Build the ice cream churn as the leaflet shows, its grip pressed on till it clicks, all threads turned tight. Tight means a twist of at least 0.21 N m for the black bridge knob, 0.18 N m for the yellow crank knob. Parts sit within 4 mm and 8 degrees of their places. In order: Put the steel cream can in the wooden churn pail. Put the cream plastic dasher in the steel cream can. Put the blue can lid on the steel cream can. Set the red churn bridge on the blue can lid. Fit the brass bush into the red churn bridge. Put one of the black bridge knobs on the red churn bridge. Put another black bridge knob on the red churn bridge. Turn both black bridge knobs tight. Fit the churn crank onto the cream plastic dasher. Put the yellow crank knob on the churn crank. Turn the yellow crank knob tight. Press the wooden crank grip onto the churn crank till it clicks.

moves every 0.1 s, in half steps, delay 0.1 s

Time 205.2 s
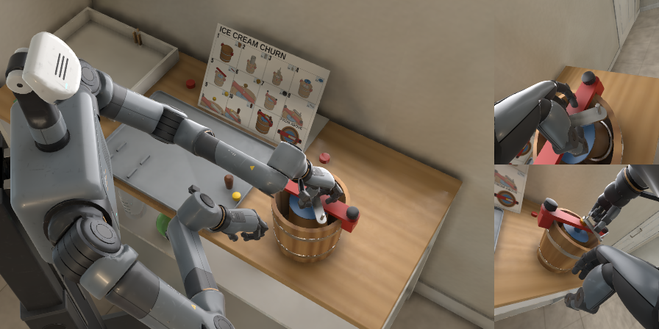C553 R491849457505600502596495526039t517519623i526575624m506575624r487540567e475787361 L540839475492599488410488459023t517480608i526427609m506456574r487460566e442802513

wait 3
L500490500
L500472500
L501456502
L500450500
L500450500
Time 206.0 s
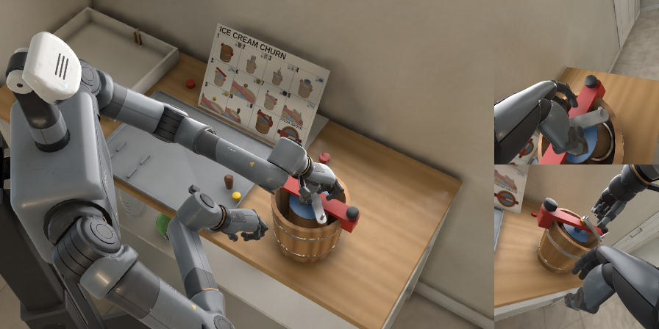C553 R491849457505600502596495526039t517519623i526575624m506575624r487540567e475787361 L540834475492599488410488459023t517480608i526427609m506456575r487460567e443801514

L500454500
L500468500
L500484500
hold
hold
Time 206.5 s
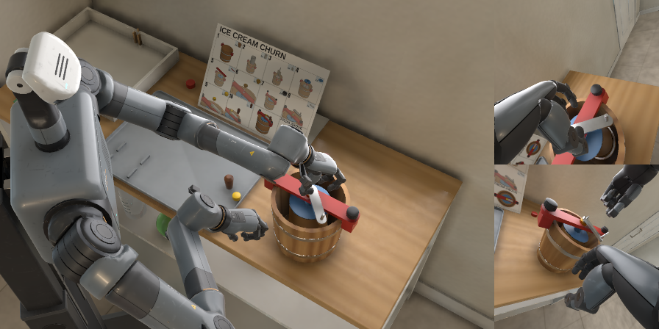C553 R491849457505600502596495526039t517519623i526575624m506575624r487540567e475787361 L540824475492599488409488459023t517480608i526427609m506456575r487460567e445799514

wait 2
Lt500500501i500499502m500500501
Lt500505508i500493510m500499512
Lt500516514i501480515m500487533
Lt500527513i502474512m500456546
Lt500526507i502479505m500442537
Lm500452517
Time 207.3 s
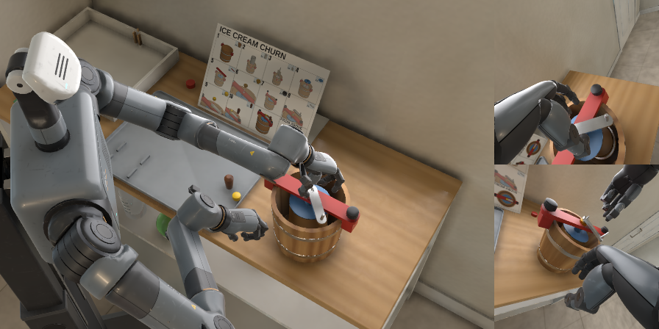C553 R491849457505600502596495526039t517519623i526575624m506575624r487540567e475787361 L540824475492599488409488459053t517495621i528408624m506444608r487460567e445799514

Lt500507499i501495499m500473502
Lt500503499i500496499
hold
Lm500498500
hold
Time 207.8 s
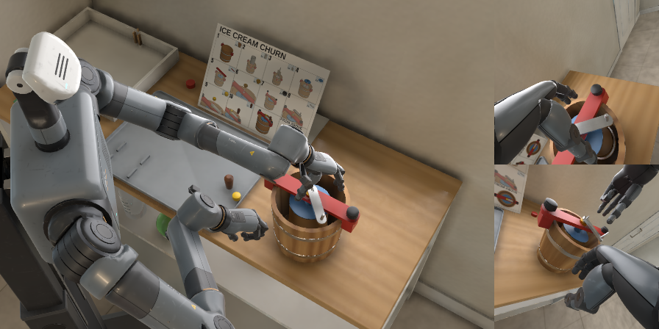C553 R491849457505600502596495526039t517519623i526575624m506575624r487540567e475787361 L540824475492599488409488459096t517513622i529394623m506393625r487460567e445799514

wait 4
R517468499506500498500t500502500i500498500m500498500 L474472520502494499500t500491502i499507502m500502500
R538436497511500495500t500504500i500496500m500495500 L445446540502488499500t500486502i499513502m500508500
R554422495518500492500i500496500e505456461 L422444557503484497500t500483501i498516501m500512500e458518544
R565422495526500489500t500501500i500499500m500499500e500452452 L409458566506480498500t500487500i499512500m500512500e444524547
R577426492534500488500t500503500i500499500m500499500r500500499e488456446 L400482572506476498500t500489500i499510500m500512500e432530544
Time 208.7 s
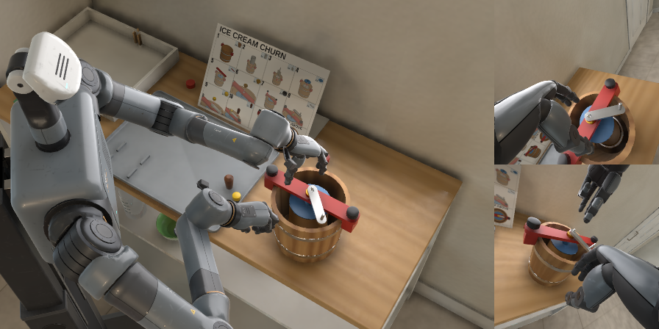C553 R500836457509599512596488525032t517523623i526571624m506570624r487540567e476781356 L528815484495599490413490451076t517498624i528408625m506402625r487460567e440802519

R587438490540500487500t500500501i500499500m500499500r500500499e477466445 L400504572506474498500t500488500i499512500m500512500
R597456488547502489500t500501500i500499500e468482450 L403528569506472500500t500485500i499512500m500512500
R600470486554502488500t500505499i500497499m500497499r500500499e461504460 L408548565506472500500t500487500i499511500m500512500
R597488488557500491500t500502500i500500501m500499500r500500501 L415570562506476500500t500496500i500505500m500512500
R588506487558500493500t500505499i500498500m500498499r500500499 L424582556507478501500t500499500i499506500m500511500
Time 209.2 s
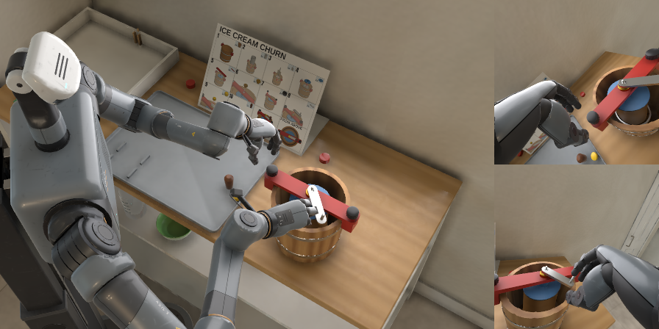C553 R525822456519584551594469515027t517526623i526569624m506568624r487540566e470774343 L502821503500600494428496431041t517480624i526425625m506420625r487460567e417810530

R567526489555500497500t500498501i500500501m500501501r500500501 L433594547505478502500t500498500m500505500
R546542490546502500500i500499500 L443602539504482500500t501500500i500502500m500500499
R522536491527502502500 L453610533504486500500t501494499i500503499m500502499r500500499e427500507
R506518493t500499500 L461614527504488500500t500501500i500501500m500501500r500500501e444498502
L469618519504490498500t500497500i500502500m500503500r500500499e459500495
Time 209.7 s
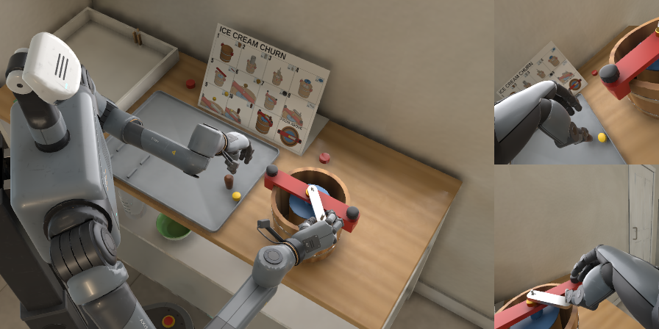C553 R538827455520559578593465503028t517525624i526569625m506569625r487540567e453798347 L487848514500600499440499420032t517477623i526430624m506428624r487460566e392812533

L479620513502494499500t499501500i500499500m500501500r500500501e473502492
L488616507e488506488
L493604503e498508486
L496562502e501504491
L498520501
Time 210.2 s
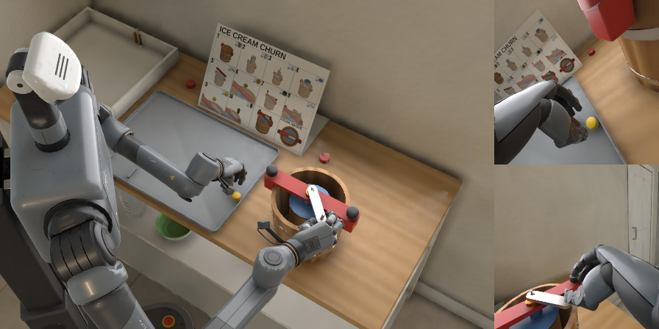C553 R538827455520559578593465503028t517525624i526569625m506569625r487540567e452799347 L482878518499600500444500417032t517478623i526429624m506429624r487460567e386813531

Lr500500499
hold
R501502502t500501500i500499500m500499500 L502498499500496500500
R504506514500502500500t500505499i500497499m500497499r500500499 L507502501500476500500
R506512526t500502500i500498500m500498500r500500501 L515510505500456500500
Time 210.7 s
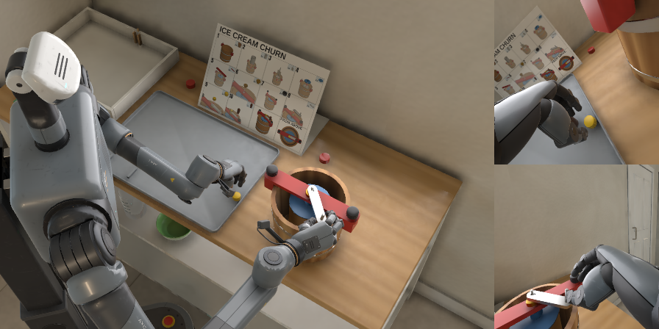C553 R538827455520559578593464503027t517525624i525568625m506569625r487540567e452799348 L483879518500600500446500416032t517478623i526429624m506429624r487460566e386813530

R508518529t500504499i500498499m500498499r500500499 L512520504500462500500
R510520528t500499500i500500501m500500501r500500501 L506528500500480500500t500498500i500502500m500502500
R507518527500502500500m500501500e508514529 L500534500t500496500i500504500m500504500
R503516527t500500501i500499500m500498500 L498532501
R501510517t500503501i499494500m500494500 L500520500t500496500i500504500m500504500
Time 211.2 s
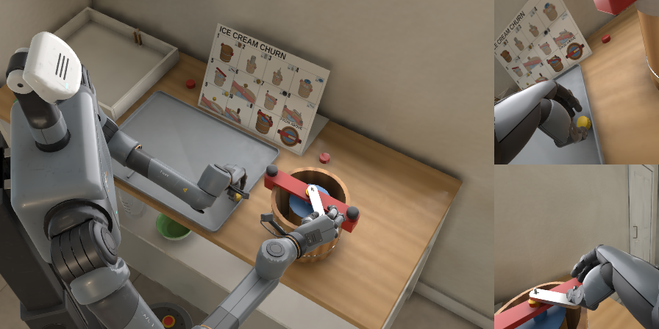C553 R541832463521559578593464501024t517527623i525567625m506567625r487540567e453804355 L484886518500600500467500406027t517475623i525432624m506432624r487460566e392817521

Rt500504500m500495500 L499508498500500500500t500497500i500504500m500504500
R502502499t500502500i500499500m500499500 Lt500497500i500504500m500504500
Rt500507499i500497499m500498499r500500498 Lt500497500i500504500m500504500
Rt500502500i500499500m500499500r500500499 Lt500497500i500504500m500504500
Rt500502499i500497499 Lt500497500i500504500m500504500
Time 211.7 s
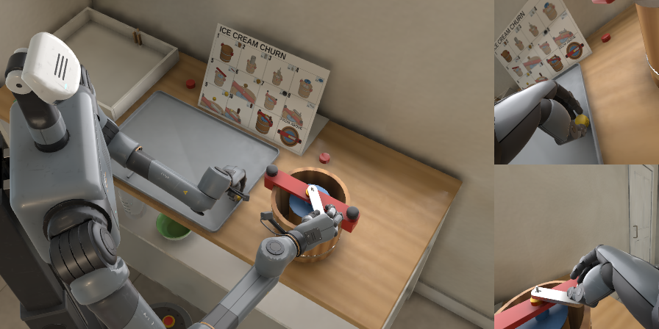C553 R541833464521559578593464501013t517533623i525562625m506562624r487540566e453805358 L484887518500600501467501406017t517471623i525437625m506438624r487460566e392818521

Rt500499500i500501500r500500501 Lt500501500i500499500m500504500
Ri500501500 Lt500499500i500501500m500499500
Lt501495499i500502499m500501499
Lt501492498i500504499m500501499r500500497
Lm500503499
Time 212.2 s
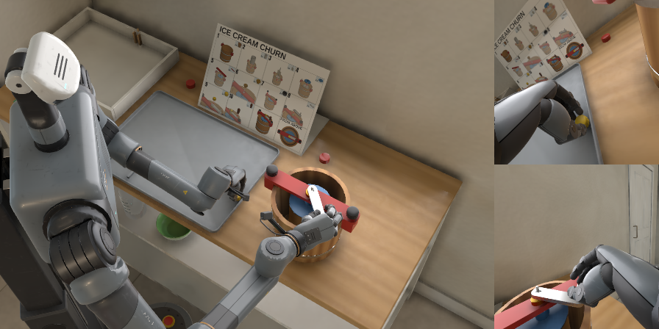C553 R541833464521559578593464501013t517532623i525562625m506562625r487540567e453805358 L484887518500600501467501406015t517471623i525438625m506439624r487460566e392818521

L498508501r500500497
Lr500500497
Lt500495499
Lr500499498
hold
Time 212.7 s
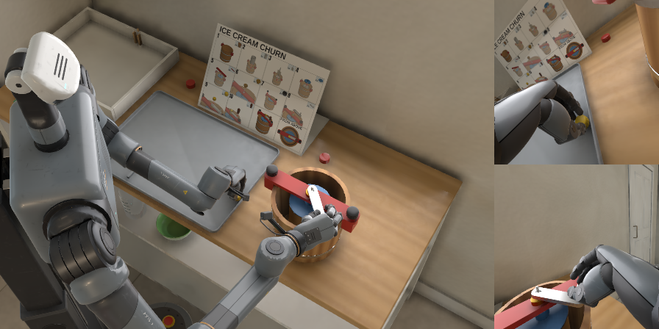C553 R541833464521559578593464501013t517532623i525562625m506562625r487540567e453805358 L484887518500600501467501406013t517469623i525439624m506439624r487460561e392818521

R503500501
R503502501
R503502501
hold
hold
R501500502 L498482501e496498510
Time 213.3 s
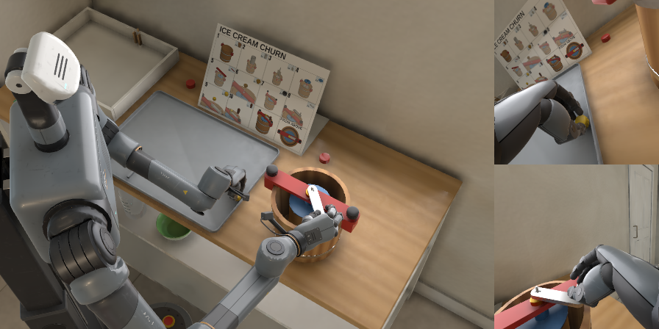C553 R541833464521559578593464501013t517532623i525562625m506562625r487540567e453805358 L485887518500600501467501406013t516469623i525439624m506439624r487459561e392818521

L500452500e493496514
L509416496t501496500i500502500e496494512
L514390492500502500500t501497500i500502500m500502500r500499499e505494511
L521380487500512500500t500503501i500499501m500500501r500501506e513494516
L525382483500522500500t500499501i500503501m500503501e521492519
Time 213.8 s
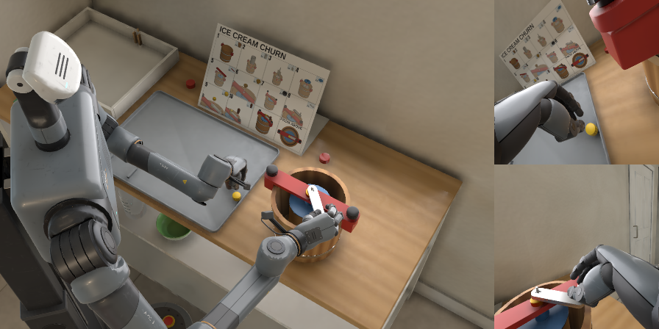C553 R541833464521559578593464501013t517532623i525562625m506562625r487540567e453805358 L486870517500600500466500406005t517463622i524442624m506442623r487459561e392817523

L532386482501530502500m500503501e529490523
L529402486501528502500i500505500m500504501e533490521
L516450491500516500500t500496500i500505499m500504500
L503488497i500504500
Lt500496500
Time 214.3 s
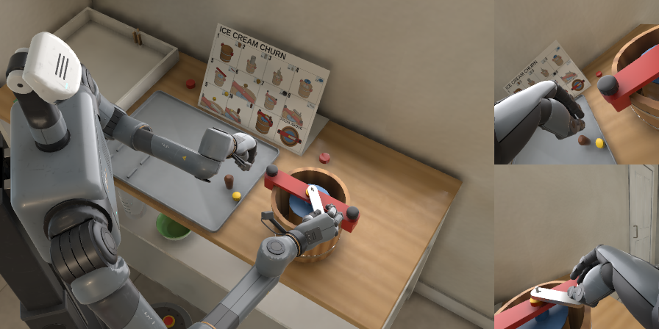C553 R541833464521559578593464501013t517532623i525562625m506562625r487540567e454805358 L493844513500600500447500415000t517462623i524446625m506447625r487460567e398814528

Lt499500500i500501500
L500500500t500496499i500503499m500503499r500500499 B500500500
L493520503500498500500t500498499i500500499m500500499
L484550509500496500500t500506500i501491501m500491501
L476574514500494500500t500515500i502484501m500482501r500500501
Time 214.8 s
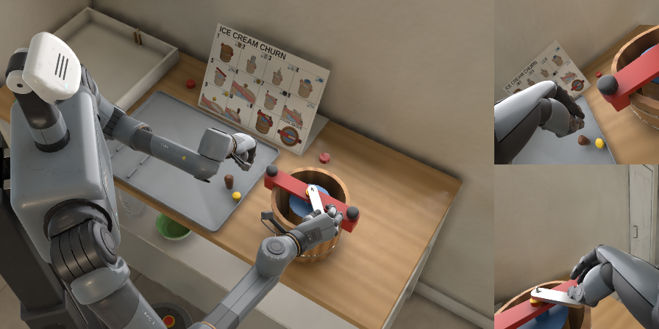C553 R541833464521559578593464501013t517532623i525562625m506562625r487540567e454805358 L492846513500600500447500415000t517460623i524448625m506449624r487460566e397815528

L469584515500492500500t500517500i502482500m500482500
L469586515500490500500i501488499m500488500e468500496
L471586514499488498500t500506500e474500496
L478582514499490498500e482502494
L482576508500494500500
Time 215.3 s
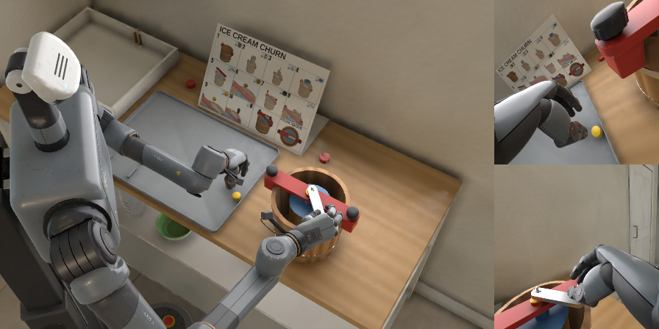C553 R541833464521559578593464501013t517532623i525562625m506562625r487540567e453805358 L485868517500600500455500411031t517477623i526429625m506430625r487460567e389815527

L491552504500496500500
L496522502
hold
hold
hold
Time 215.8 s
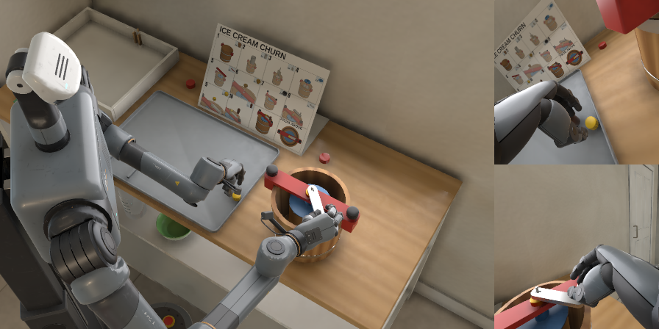C553 R541833464521559578593464501013t517532623i525562625m506562625r487540567e454805358 L482879518500600500458500409032t517478623i526429625m506429625r487460567e387816525

hold
hold
L500500500
L501500502
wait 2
L502502499
L506510498
L511520495
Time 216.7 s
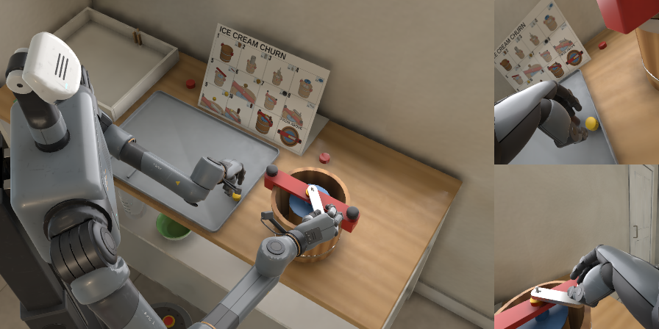C553 R541833464521559578593464501013t517532623i525562625m506562625r487540567e454805358 L483880519500600500458500409032t517478623i526429625m506429625r487460567e388816525

L509524496
L506526498
L502528499
L502526499
L500516500
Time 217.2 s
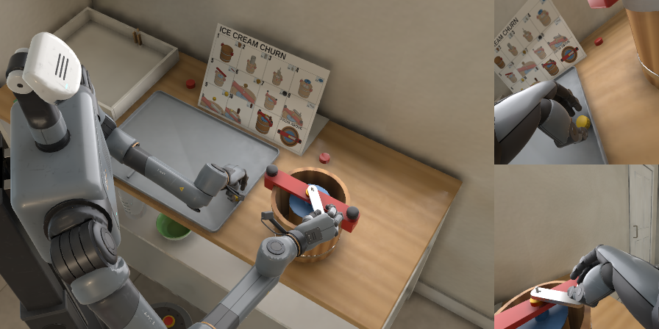C553 R541833464521559578593464501013t517532623i525562625m506562625r487540567e454805358 L485886518500600500458500409032t517478623i526429625m506429625r487460567e390817524

Lt500497500i500502500m500503500
Lt500494500i500505500m500505500
Lm500505500
Lt500495500i500505500m500505500
Lt500496500i500505500m500505500
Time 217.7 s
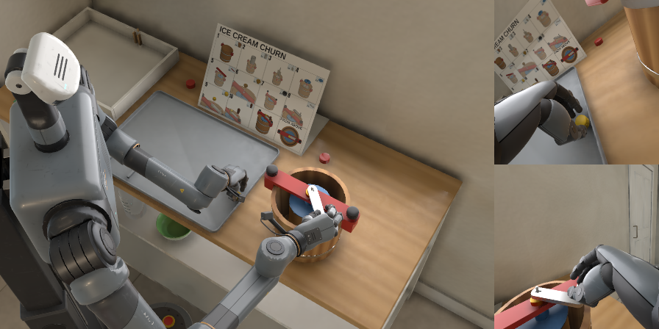C553 R541833464521559578593464501013t517532623i525562625m506562625r487540567e453805358 L485887518500600502458502409023t517473624i525433625m506434625r487460567e391817523

Lt500496500i500505500m500505500
Lt500496500i500505500m500506500
Lt500501500i500500499m500506500
Lt501497499i500502499m500501499
Lt501492498i500503499m500502498r500500498
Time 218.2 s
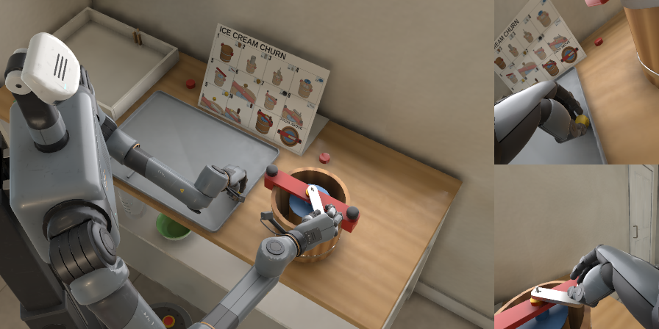C553 R541833464521559578593464501013t517532623i525562625m506562625r487540567e453805358 L485887518500600502458502409016t517471624i525438624m506440626r487460567e391817523

Lm500501498r500500497
Lm500503499
Lt500495499m500503499r500500497
Li500503499r500500497
hold
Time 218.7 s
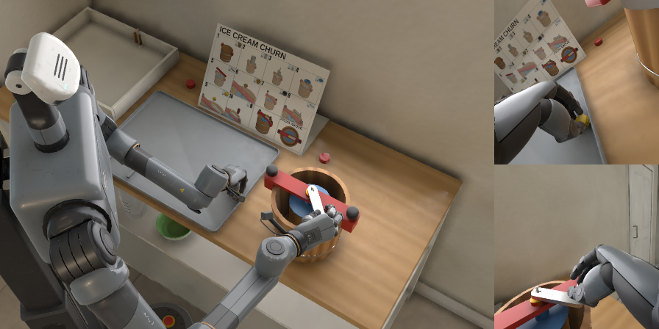C553 R541833464521559578593464501013t517532623i525562625m506562625r487540567e453805358 L485886518500600501458501409012t517467623i525439624m506439625r487460563e391817523

hold
Lr500499499
hold
hold
L497508499t500498500i500501500m500502500
L497506499t500499500i500500501m500501500r500501500
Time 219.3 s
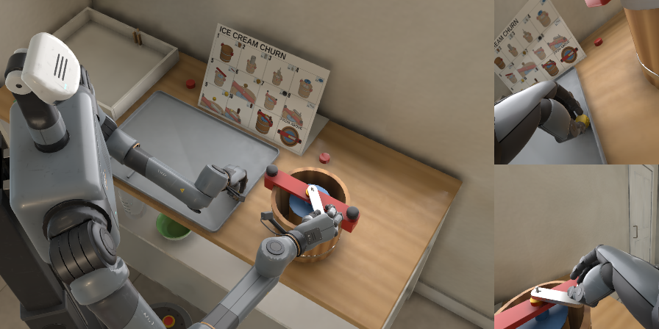C553 R541833464521559578593464501013t517532623i525562625m506562625r487540567e453805358 L485886518500600501458501409012t517467623i525439624m506439625r487459561e391817523

Lt500501500i500499500m500499500
L498504501t500502500i500498500m500498500
L496488502t500503500i500497500m500497500
L498470501t500504500i500497500m500496500e494494511
L500458500t500509500i501491500m500490500r500500502
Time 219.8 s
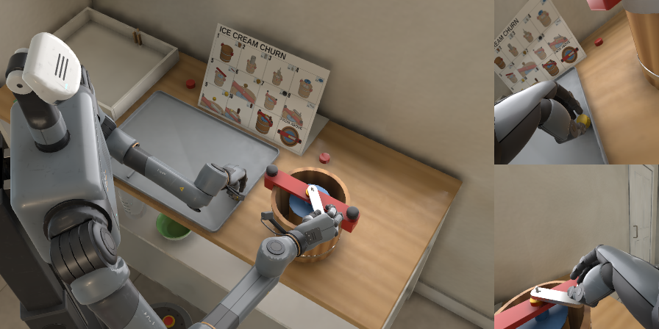C553 R541833464521559578593464501013t517532623i525562625m506562625r487540567e454805358 L485885518500600500458500409017t517470623i525436625m506437625r487460561e390817523

L498456501t500510500i501491500m500489500r500500504
L491458510i501492500m500492500r500500504
L486462519r500499503
L479470528r500499502
L473478535
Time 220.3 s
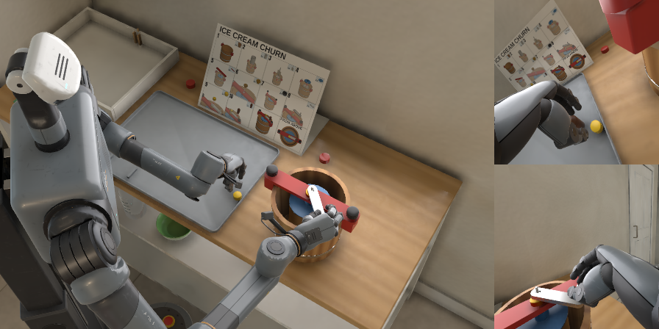C553 R541833464521559578593464501013t517532623i525562625m506562625r487540567e453805358 L483874521500600500458500409037t517480623i526427624m506426625r487460565e387815527

L471488538r500500501
L472496536e471484523
L483500522
L495500509
hold
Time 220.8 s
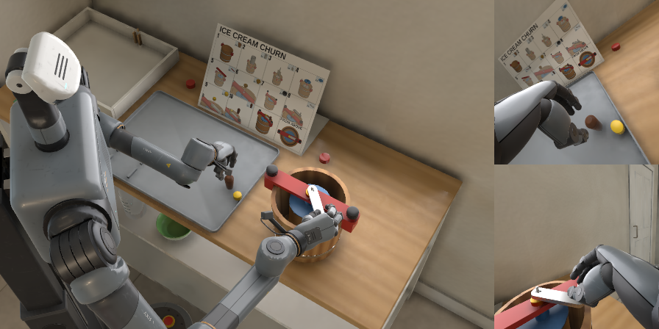C553 R541833464521559578593464501013t517532623i525562625m506562625r487540567e454805358 L476871529501600500458500409038t517480623i526426624m506426625r487460567e379811532

hold
hold
L509512501
L515526500
L514532498
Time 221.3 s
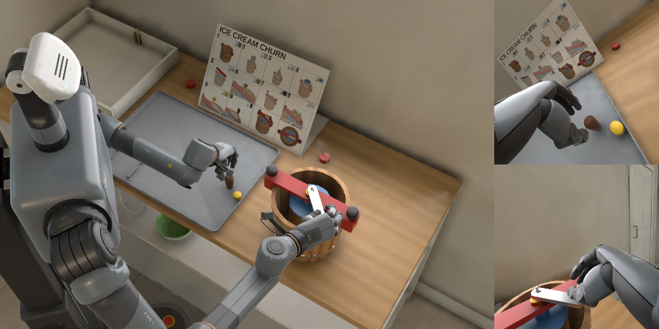C553 R541833464521559578593464501013t517532623i525562625m506562625r487540567e454805358 L478873529500600500458500409038t517480623i526426624m506426625r487460567e380812532

L508534499t500497500i500502500m500503500
L504536500t500495500i500504500m500506500
L500532500
L500520500t500496500i500504500m500506499
Lt500496500i500504500m500506499
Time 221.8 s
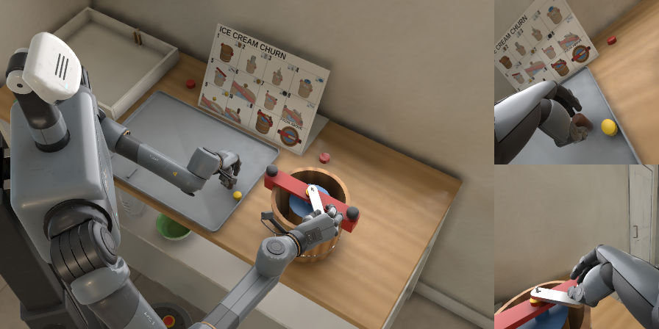C553 R541833464521559578593464501013t517532623i525562625m506562625r487540567e454805358 L479882529500600500458500409029t517476623i526430624m506432625r487460567e383813529

Li500504500m500505500
Lt500501500i500504500m500499500
Li500504500m500499500
Li500504500
Lt501495499i500500499m500503499
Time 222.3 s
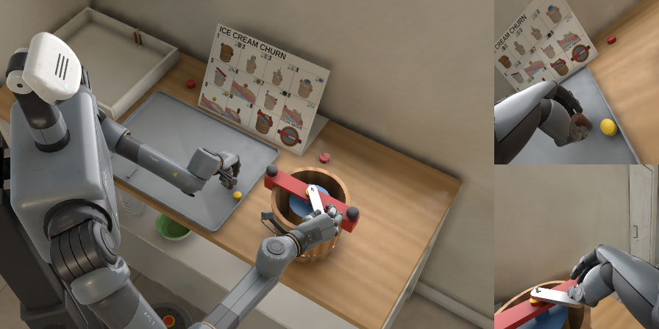C553 R541833464521559578593464501013t517532623i525562625m506562625r487540567e454805358 L479882529500600500458500409026t517476624i525435625m506433625r487460567e383814529

Lt501489498i500501499m500505498r500500498
Lt501490499m500504499r500500497
Li500503500m500504499
L496498502t500491498i500505499m500505498r500500497
L488490507t500490498m500506498r500500497
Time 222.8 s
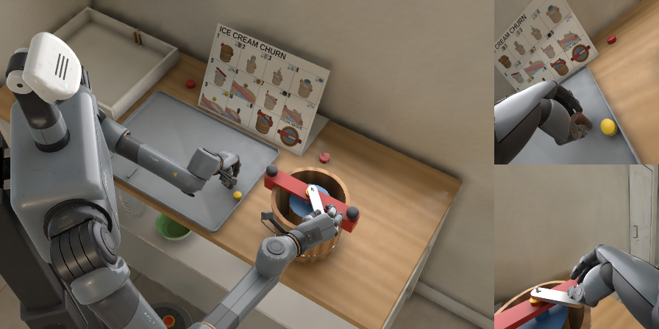C553 R541833464521559578593464501013t517532623i525562625m506562625r487540567e454805358 L479882529500600500458500409023t517473624i525434625m506434625r487460564e383814529

L476482516t500489497i499506498m500507498
L468484522r500500497e468482522
L462492523t501489497
L462500523
L464506524i500505499r500499497
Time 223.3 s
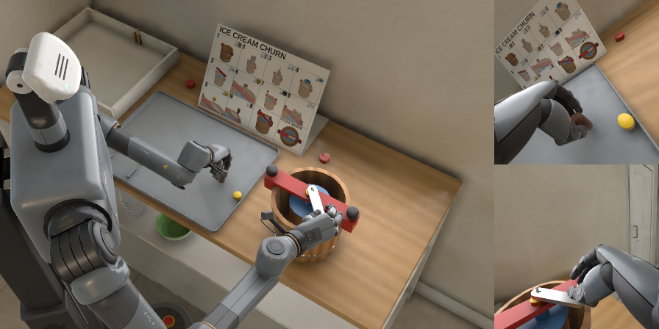C553 R541833464521559578593464501013t517532623i525562625m506562625r487540567e454805358 L472879534500600500458500409022t516473623i525435624m506435625r487460560e377810533

L474514520
L484518509
L493512503
Lr500498499
hold
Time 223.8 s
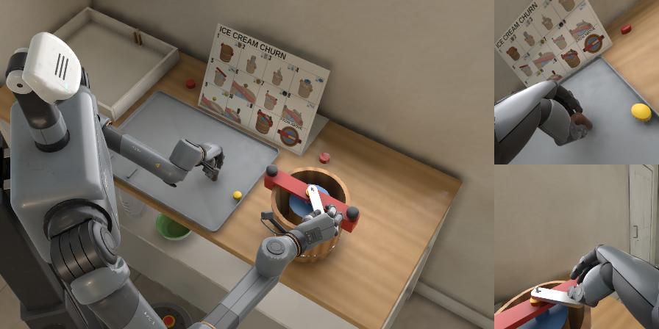C553 R541833464521559578593464501013t517532623i525562625m506562625r487540567e454805358 L467882537501600500458501409022t516473623i525435624m506435625r487459557e371808534

hold
Lt501495499i500503500m500504499r500501500
Lt500501500i500501500m500501500
Li500499500m500499500
Lt500501500i500498500m500498500
Lt500501500i500497500m500497500
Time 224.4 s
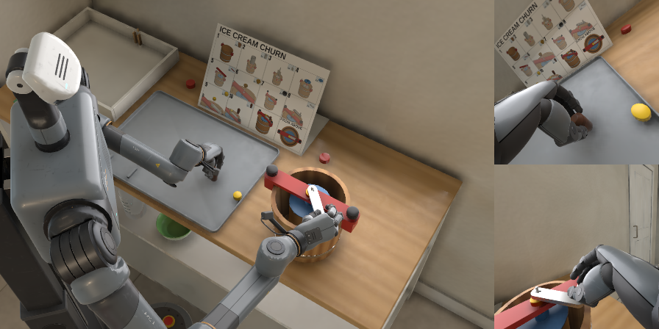C553 R541833464521559578593464501013t517532623i525562625m506562625r487540567e454805358 L467882537501600500458501409025t517476624i525434625m506434625r487458556e371808534

Lt500502500i500497500m500497500
Lt500506500i501494500m500493500r500501504
Lt500504500i501494500r500501505
Lt500503500r500500507
Lr500501506
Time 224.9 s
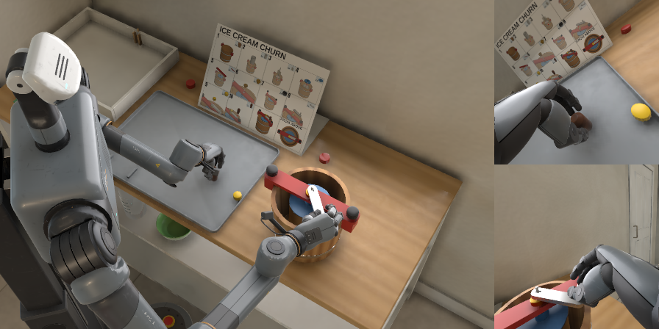C553 R541833464521559578593464501013t517532623i525562625m506562625r487540567e454805358 L467882537500600500458500409036t517480624i526427625m506427625r487459560e371808534

Lr500501505
hold
hold
Lr500500501
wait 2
L500488500
L501468502
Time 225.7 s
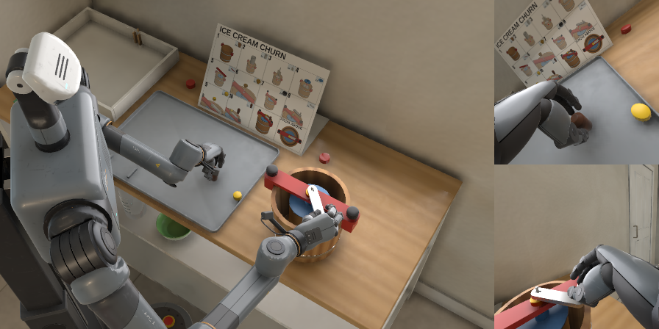C553 R541833464521559578593464501013t517532623i525562625m506562625r487540567e454805358 L467882537501600500458500409038t516480624i526426625m506426625r487460567e371808534

L505456496t500498500i500501500m500501500
L514454486500498500500t501494499i500503500m500503499r500500499
L526464474t500499500i500501500m500501500r500499500e524510496
L538478462500498500500t500496499i500502499m500503499r500500499e539518490
L543490454t500501500i500501500m500501500r500500501e548524480
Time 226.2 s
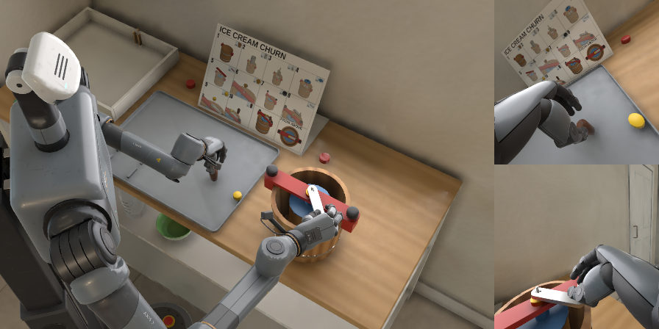C553 R541833464521559578593464501013t517532623i525562625m506562625r487540567e454805358 L470872534501600500458500409033t517477623i526428625m506428624r487460566e373808534

L545498451500498500500t500498500i500502500r500501500e552526474
L543508454500498500500t501495500i500503500m500502500r500500498e551524472
L540520455500498500500t501491499i500505499m500504499r500500497e549522471
L531530465t500502500i500499500m500500501r500500501e539516475
L516538482m500499501r500500502e522510484
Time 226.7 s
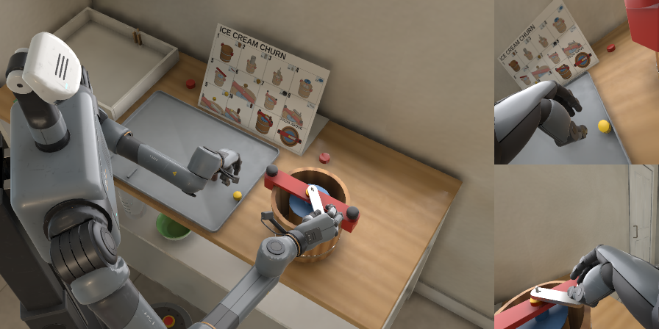C553 R541833464521559578593464501013t517532623i525562625m506562625r487540567e453805358 L481873522500600500460500408025t517472623i525432624m506430624r487460565e386815528

L505532496e510504492
L500514500m500499500e504500498
hold
L498500501
hold
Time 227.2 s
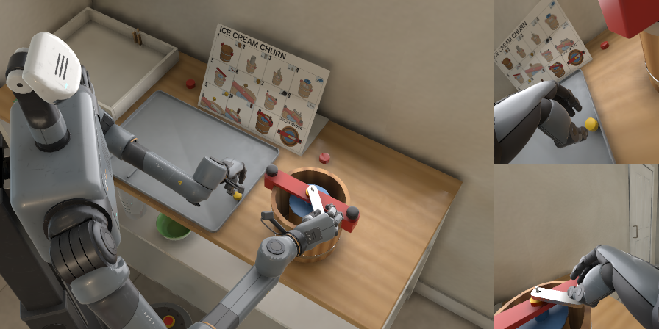C553 R541833464521559578593464501013t517532623i525562625m506562625r487540567e453805358 L484879519500600500461500408031t517477623i526429624m506429625r487460567e389816525

L502506499
L507514497
L509522496
L507526495
L503526497t500496501i500504501m500506500
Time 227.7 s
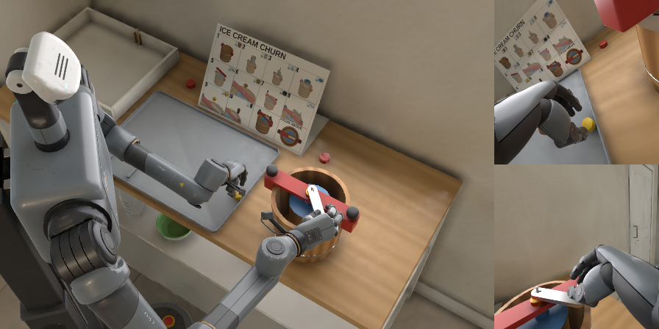C553 R541833464521559578593464501013t517532623i525562625m506562625r487540567e453805358 L485882519500600500461500408032t517477623i526429624m506429625r487460567e390816524

L502526499
L500520500t500496500i500505500m500506500
L500510500t500495500i499507500m500506500
Lt500495500i499507500m500506500
Lt500501500i500502500m500506500
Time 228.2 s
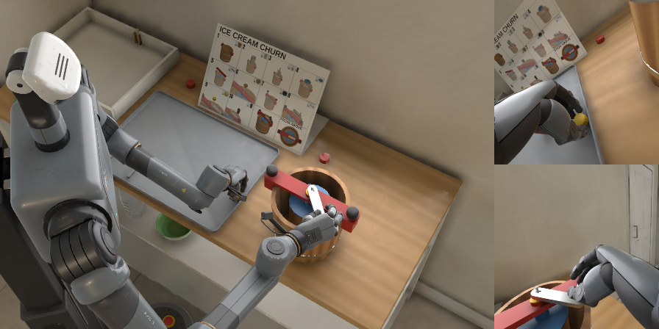C553 R541833464521559578593464501013t517532623i525562625m506562625r487540567e453805358 L485888519500600500461500408021t517473624i525434625m506436625r487460567e392817523

Lt500497499i500503499m500501499
Lt501492498i500504498m500502498r500500498
Lt501488497i500505498m500502498r500500497
Lt501491498i500504499
Lt501491498i500505499m500503499r500500497
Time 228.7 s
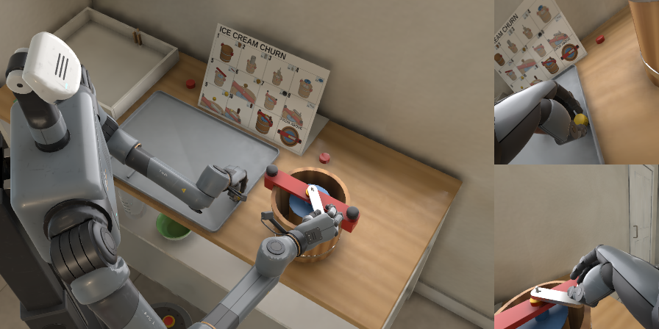C553 R541833464521559578593464501013t517532623i525562625m506562625r487540567e453805358 L485888519500600500461500408018t517472624i525437625m506438625r487460564e392817523

Lm500504499r500500497
hold
L500482500t501491498r500500497
L502448499i500506498
L502414499t501490498m500504498r500500497e494494516
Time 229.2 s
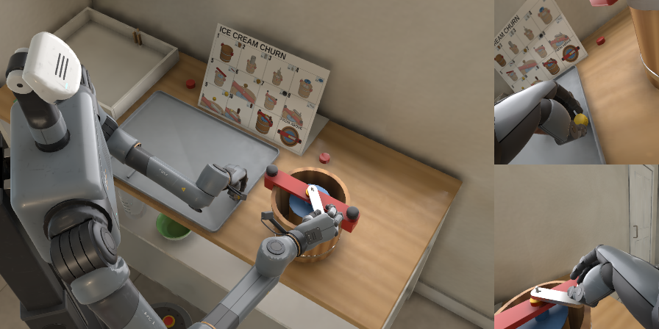C553 R541833464521559578593464501013t517532623i525562625m506562625r487540567e453805358 L485886519501600500461500408018t517472624i525437625m506438625r487460561e391817523

L504390498r500499498e498494516
L509378496t501488497m500505498r500499498e507496512
L514374492501502502500i499506498e521496509
L521374489501510502500r500499499e531494513
L528378484500522500500e539492516
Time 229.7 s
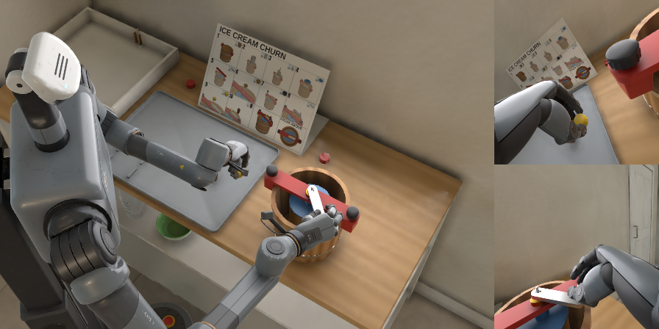C553 R541833464521559578593464501013t517532623i525562625m506562625r487540567e454805358 L488854517501600500459500409018t517472624i525437625m506439625r487459557e392815527

L535382479500534500500e548488521
L545386473501546502500e558482525
L555398466501556502500e563476526
L562418461500562500500e561472527
L565438458500566500500
